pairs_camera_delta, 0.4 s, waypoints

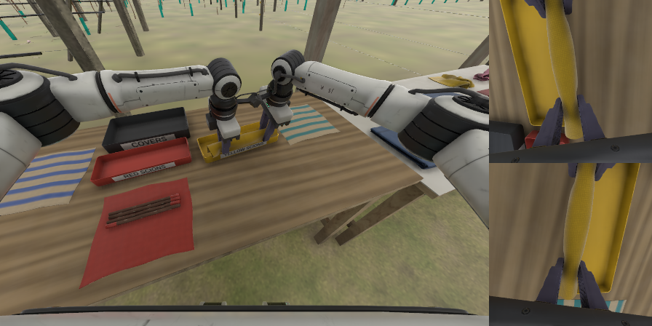R 73 -107 613, -11 45 89, -39 -84 38, 26. L -73 -58 569, -11 45 89, 39 84 -38, 26. Base. Head 0 49. Camera 467, 0 -66 -75

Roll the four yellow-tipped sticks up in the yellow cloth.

R: position x=+1 y=+0 z=-1 rotation rx=+0.7 ry=+0.1 rz=-0.1 grip=-6 | L: position x=+0 y=+0 z=+0 rotation rx=+0.3 ry=-0.1 rz=+0.0 grip=-7 | base forward=+0 left=+0 turn_left=+0.0 | head pan=+0.1 tilt=+0.0
